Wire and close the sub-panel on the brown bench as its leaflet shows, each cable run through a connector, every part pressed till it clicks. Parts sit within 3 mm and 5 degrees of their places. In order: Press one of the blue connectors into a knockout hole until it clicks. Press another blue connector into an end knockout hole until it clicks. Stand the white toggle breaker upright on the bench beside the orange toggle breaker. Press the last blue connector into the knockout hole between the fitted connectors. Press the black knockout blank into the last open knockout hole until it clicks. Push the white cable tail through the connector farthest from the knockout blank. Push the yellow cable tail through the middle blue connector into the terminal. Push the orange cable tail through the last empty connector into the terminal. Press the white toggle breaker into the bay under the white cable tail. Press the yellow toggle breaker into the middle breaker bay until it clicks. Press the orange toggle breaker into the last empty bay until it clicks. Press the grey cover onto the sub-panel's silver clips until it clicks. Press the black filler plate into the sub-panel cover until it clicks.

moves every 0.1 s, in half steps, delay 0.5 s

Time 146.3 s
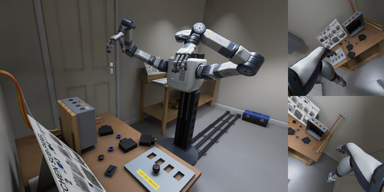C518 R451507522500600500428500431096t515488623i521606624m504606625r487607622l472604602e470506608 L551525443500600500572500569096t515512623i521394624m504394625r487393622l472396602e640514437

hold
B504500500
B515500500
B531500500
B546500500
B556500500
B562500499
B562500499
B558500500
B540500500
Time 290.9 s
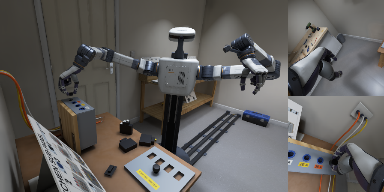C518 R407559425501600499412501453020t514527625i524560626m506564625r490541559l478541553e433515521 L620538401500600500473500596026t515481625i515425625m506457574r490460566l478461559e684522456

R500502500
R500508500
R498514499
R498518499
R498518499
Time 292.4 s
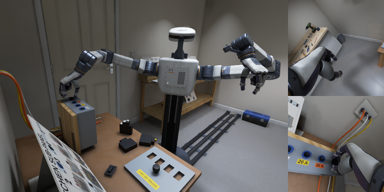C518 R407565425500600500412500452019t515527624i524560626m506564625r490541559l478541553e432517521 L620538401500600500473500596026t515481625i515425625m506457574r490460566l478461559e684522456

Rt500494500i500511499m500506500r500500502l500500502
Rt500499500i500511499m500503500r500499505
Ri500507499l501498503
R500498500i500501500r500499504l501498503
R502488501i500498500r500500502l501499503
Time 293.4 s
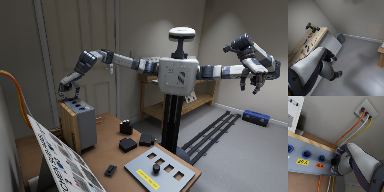C518 R407565425500600500412500452033t515523624i524572625m506570625r490540565l479539558e432517521 L620538401500600500473500596026t515481625i515425625m506457574r490460566l478461559e684522456

Rt500511500i500490500m500488500
Ri500489500
Rt500511500i500489500m500489500
Rt501509498i499496499m500496498r500500499l500500499
Rt500502500i500497500m500498500r499500500l501500500
Rt501509497i499495499m500494498r500500499l500500499
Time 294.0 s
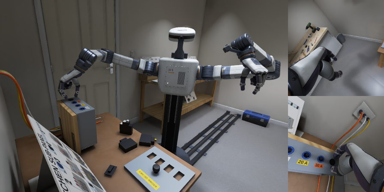C518 R407562425500600500412500452032t515523624i524570625m506570625r490540566l479539560e432517521 L620538401500600500473500596026t515481625i515425625m506457574r490460566l478461559e684522456

Rt502520491i498489496m500489495r500500497l500500498
Rt500503499i500499499m500499499r500501500l500500501
Rt500507498i500496499m500497499r500501499l500500499
Rt499492503i501503501m500504502r500500502l500500501
Rt499495502i500501501m500502502r500500499l500500499
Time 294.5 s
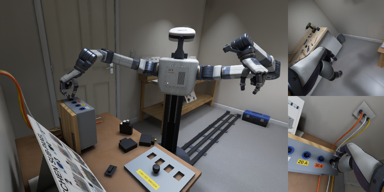C518 R407562425500600500412500452005t516537624i523558625m506557625r490540566l479539559e432517521 L620538401500600500473500596026t515481625i515425625m506457574r490460566l478461559e684522456

Rt499493503i500502501m500504502r500500502l501500501
R500504500r500500501
R500508500
R500514500t500499500m500501500
R500520500
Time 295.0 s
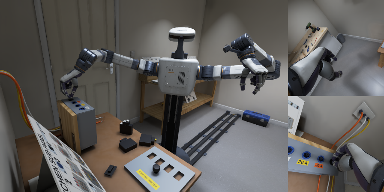C518 R407562425500600500412500452000t515540623i523556625m506554624r490540565l478539558e432517521 L620538401500600500473500596026t515481625i515425625m506457574r490460566l478461559e684522456

R500524500
R499528502
R499534502
R500538500i501501500
R500540500
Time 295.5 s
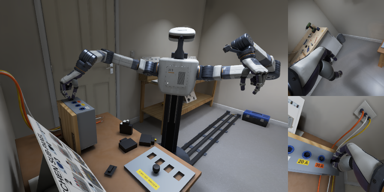C518 R407564425500600500412500452005t515537625i523557625m506557625r490540566l479539559e432517521 L620538401500600500473500596026t515481625i515425625m506457574r490460566l478461559e684522456

R500540500505500498500i501501501
Rm501502502
Rt501500500i501502502
hold
R500536500t501494500i501509501m500509502
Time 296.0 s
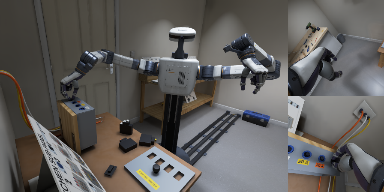C518 R407565425499600497412498452004t515537624i523556624m506556624r490540566l479539559e432518522 L621538401500600500473500596026t515481625i515425625m506457574r490460566l478461559e684522456

R500512500t500485499i502518500m500518501
R498484499t500484499i502520500m500520501
R495456496t500491500i501519501m500518501
R498436499t500499500i499503500m500504500
R503450503t500502501i499495500m500496500
Ri499493500m500493500
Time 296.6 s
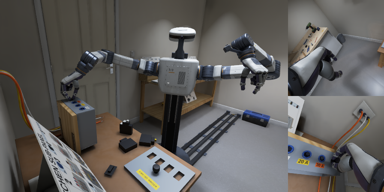C518 R407565425498600498412497452009t516534624i523558625m506558624r490540566l479539559e432518522 L621538401500600500473500596026t515481625i515425625m506457574r490460566l478461559e684522456

hold
R497502497
hold
Rt500499500i500502501m500499500
Rt499492501i499511502m499491494
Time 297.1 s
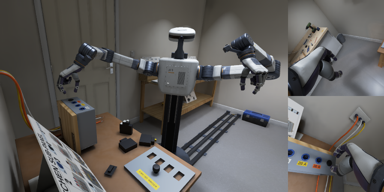C518 R407555426500600500412500452033t515523625i524571625m506572626r490540566l479539559e433515521 L621538401500600500473500596026t515481625i515425625m506457574r490460566l478461559e684522456

Rt499479502i496523502m499478478
Rt500470499i494528499m499478463
Rt500474497i493524496m499485460
Rm500495476
Rt500493498i498506498m501499488
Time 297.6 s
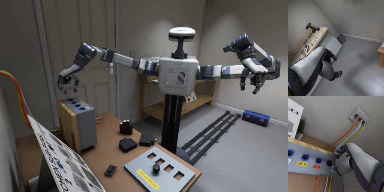C518 R407555425500600500412500452033t515522625i524573626m506567624r490540566l479539559e433515521 L620538401500600500473500596026t515481625i515425625m506457574r490460566l478461559e684522456

Ri499501499m501500495
hold
R499504508500506500500t500509501i499491501 L488504498501500504500
R500512523497516503500i499489502e497498516 L467510497503500510500
R498522542494530504500t500508501i500490502 L439518493505502517500
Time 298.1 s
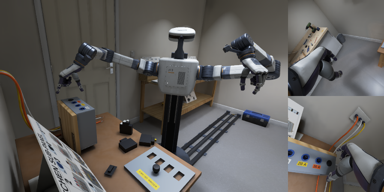C518 R407556425500600500412500452071t515489623i516605624m505544578r490540566l479539559e433515521 L620538401500600500473500596026t515481625i515425625m506457574r490460566l478461559e684522456

R496532558494542506500t500506500i500494500 L414526491504504525500
R497542569493550508500t500504501i500496501e485534535 L400532490505502529500
R499546570493552508500t501518501i501483501m500500497r500500498l500500499e486538533 L396532489506502530500
R499550570491552507500t500506500i500494500m500500499r500499500l499500500 L396532489506502530500
R499554570491552507500t501515499i501486499m500500498r500500498l500500498 L398532489506504532500
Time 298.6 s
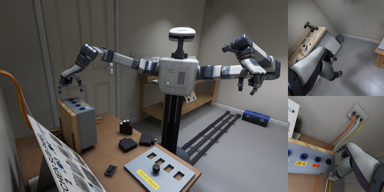C518 R407557428498600499409498458058t515496624i515596625m506544575r490540566l479539559e432515522 L616539400496600501473498596026t515481625i515425625m506457574r490460566l478461559e683522455

R499564570493552508500t500492499i500510499m500500502r500500501l500500501 L398532489506502532500e463518468
R499572570494552506500 L398532487506502532500e460518469
R499580570494550506500 L396534489506502532500e456518469
R497586567494548506500 L396534489506504532500
R499586561493546508500 L396532489506504532500
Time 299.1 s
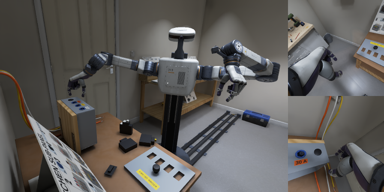C518 R406569447489599493401489506036t515511625i515581626m506544573r490540565l478539559e429523532 L587548398469595507478485596026t515481625i515425625m506457574r490460566l478461559e672525444

R500588559493546508500e498514499 L396534489506502532500
R501588558494544506500 L397534487506502530500
R500588555494542506500 L396534489506502532500
R497580550494538504500e498530495 L394536488506502532500
R497560537497528503500 L396536489504502531500
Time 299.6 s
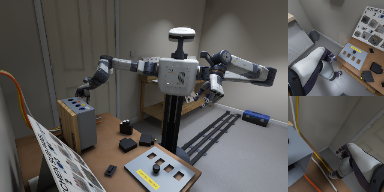C518 R405589464479598493413485548050t516502624i515591626m506544575r490540566l478539560e428530536 L559556395445582514486475596026t515481625i515425625m506457574r490460566l478461559e660531436

R500538525497518501500 L394536488504502531500
R501516509 L396534489506502532500e434548487
L397534487506502532500e433544491
R500500500500500500500 L397534487506502532500
R500500500 L394538488506502530500
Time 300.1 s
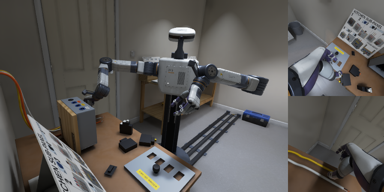C518 R405609477472596496435484574050t515502624i515591626m506544575r490540566l478539560e428536535 L532564392426564519496467594026t515481625i515425625m506457574r490460566l478461559e646542430

L394536488505500529500
L394536488504500531500
L394536488504502531500e407546518
L394536488506502532500e400538524
L392536487506502530500
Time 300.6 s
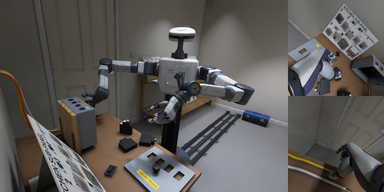C518 R405611478472596497438484577050t515502624i515591626m506544575r490540566l478539560e427536535 L505572390412541525508461592026t515481625i515425625m506457574r490460566l478461559e627554428

L404534489505500527500
L427524489503498520500e411520536
L457516491502498513500e439510527
L483506494
hold
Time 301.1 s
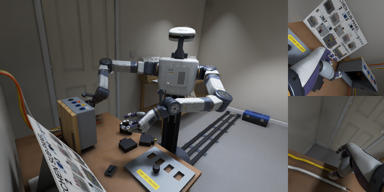C518 R405611478472596497438484577050t515502624i515591626m506544575r490540566l478539560e428536534 L477580388405515529521460589026t515481625i515425625m506457574r490460566l478461559e602565433

L501500498
hold
hold
R500516500
R503530499
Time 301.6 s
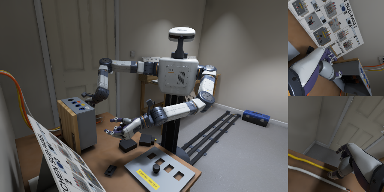C518 R405611478472596497438484577050t515502624i515591626m506544575r490540566l478539560e427536534 L467583387404504529525461589026t515481625i515425625m506457574r490460566l478461559e589569439

R503534499
R503526499500502500500
R505514493
R508506488
R515502482
R516502478t499497500
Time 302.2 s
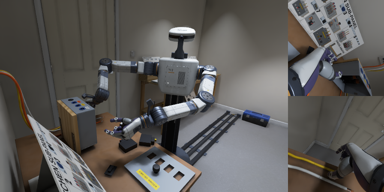C518 R405615478472596497438484577050t515502624i515591626m506544575r490540566l478539560e428537532 L467583386404504528525461589026t515481625i515425625m506457574r490460566l478461559e589568439

R516502478
R512502485t499496500
hold
R501500498
R497490501t499496499
